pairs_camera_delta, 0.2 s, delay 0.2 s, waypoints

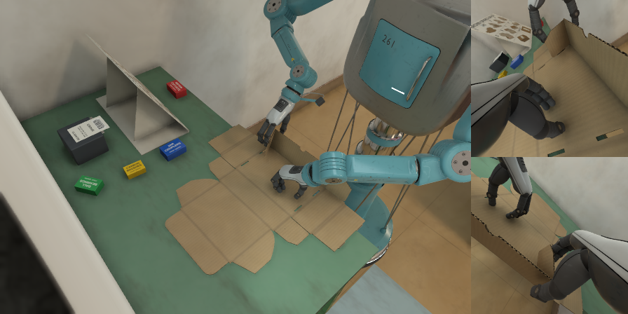R 126 -65 1132, -10 72 68, -74 40 -54, 62, tips 15 8 124, 21 86 126, 4 85 125. L 163 104 1033, -2 68 74, 81 44 -38, 35, tips 15 -20 124, 21 -69 125, 4 -71 125. Base. Camera 849, 2 -67 -74

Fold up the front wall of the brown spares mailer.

R: position x=+32 y=-4 z=-7 rotation rx=+4.5 ry=+2.4 rz=-3.9 grip=-1 thumb thumb_x=+0 thumb_y=+0 thumb_z=+0 index index_x=+0 index_y=-1 index_z=+0 middle middle_x=+0 middle_y=+0 middle_z=+0 | L: position x=+4 y=+8 z=+9 rotation rx=+0.5 ry=+0.0 rz=-0.4 grip=-1 thumb thumb_x=+0 thumb_y=-3 thumb_z=+0 index index_x=+0 index_y=-3 index_z=+1 middle middle_x=+0 middle_y=-1 middle_z=+0 | base forward=+0 left=-1 turn_left=+0.0
